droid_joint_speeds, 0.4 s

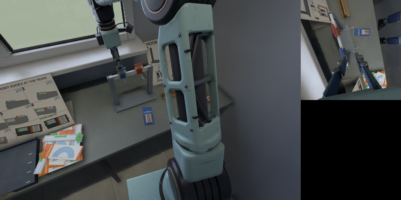R joints 3 30 25 80 -16 73 -74, 562 115 318, 1 -6 -100, -99 -15 0, 32. Torso joints 421. Base. Camera -6 115 732, 61 -17 -77, -26 -96 0

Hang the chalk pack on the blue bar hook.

[-0.44, -0.18, -0.12, 0.60, -0.39, -0.12, 0.79, 0.77, 0.000, 0.000, 0.000, 0.000]
